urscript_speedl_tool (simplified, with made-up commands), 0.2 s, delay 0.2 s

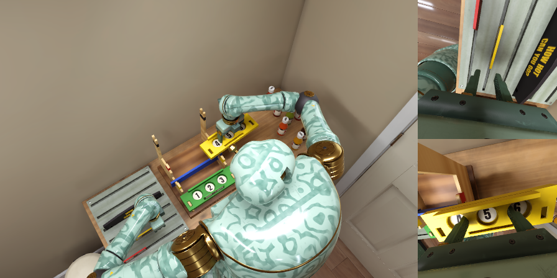R 74 1206 710, 0 100 1, 79 0 61, 84. L -225 1324 364, 0 100 0, -56 0 83, 32. Base. Camera 2168, -1 87 49, 100 1 0

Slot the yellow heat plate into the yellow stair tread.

right: speedl(in_tool([-0.037, -0.235, 0.010, -0.03, 0.01, 0.09]), a=5)
right: rq_move(84)
left: speedl(in_tool([0.072, 0.010, 0.014, 0.00, 0.00, 0.00]), a=5)
left: rq_move(181)
set_base([0.000, 0.000, 0.00])
